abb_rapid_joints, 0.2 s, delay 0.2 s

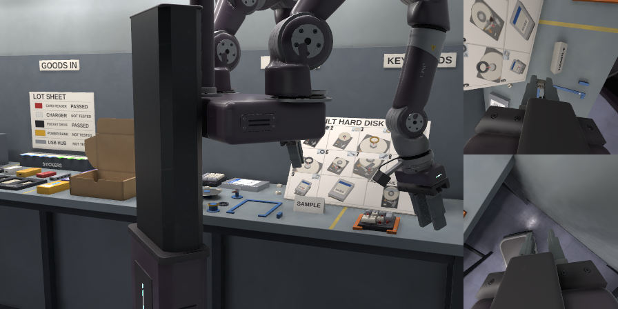R joints 20 31 51 109 -1 -30 -18, 338 -287 948, 30 -10 -95, -3 -99 10, 28. L joints 8 26 42 119 2 -25 -62, 356 232 995, 30 6 -95, -75 -61 -27, 17. Torso joints 889. Base. Camera -491 -983 1245, 45 88 -15, 89 -46 0
T_ROB_R: MoveAbsJ [19.6,31.4,51.4,108.9,-0.6,-30.1,-18.2], vmax, fine, tool0;
T_ROB_R: g_MoveTo 28.0;
T_ROB_L: MoveAbsJ [7.6,26.2,42.1,119.0,2.4,-25.0,-61.7], vmax, fine, tool0;
T_ROB_L: g_MoveTo 17.2;
Set_torso [888.6];
Set_base [0.0,0.0,0.0];

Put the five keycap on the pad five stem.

T_ROB_R: MoveAbsJ [19.7,31.4,51.4,108.9,-0.8,-30.1,-18.1], vmax, fine, tool0;
T_ROB_L: MoveAbsJ [-14.3,29.0,39.3,113.1,0.4,-19.4,-36.8], vmax, fine, tool0;
T_ROB_L: g_MoveTo 12.9;
Set_base [-0.1,0.0,0.0];
